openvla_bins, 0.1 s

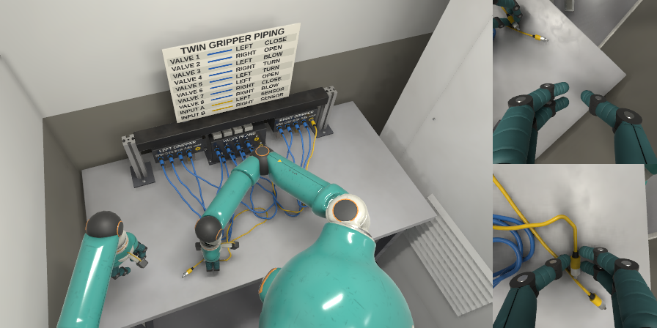R -107 312 1138, -2 57 82, 7 82 -57, 11, tips 0 -14 146, 12 14 147, -12 14 147. L -310 271 934, -3 58 82, -55 67 -49, 15, tips 0 17 146, 12 -16 146, -12 -15 147. Base. Camera 1128, 2 -58 -82

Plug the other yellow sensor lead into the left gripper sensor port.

128 128 128 128 128 128 6 128 130 128 128 126 128 128 127 128 128 128 128 128 128 128 31 128 128 128 128 128 128 128 128 128 128 128 128
